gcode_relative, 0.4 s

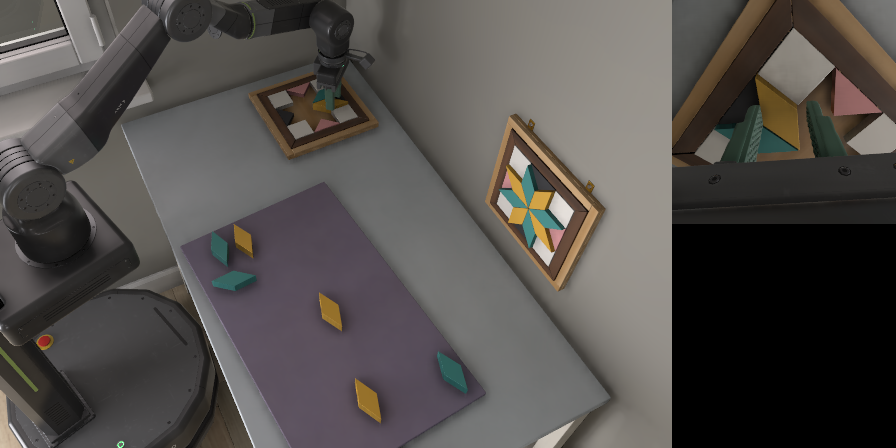R 774 -89 50, 0 0 -100, -87 -49 0, 40. Base. Camera -61 -997 1169, 41 44 -80, 73 -68 0

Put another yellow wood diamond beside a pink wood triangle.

G91 G1 X-64.7 Y-80.7 Z9.7 A-0.2 B-0.1 C-2.9 S45.5
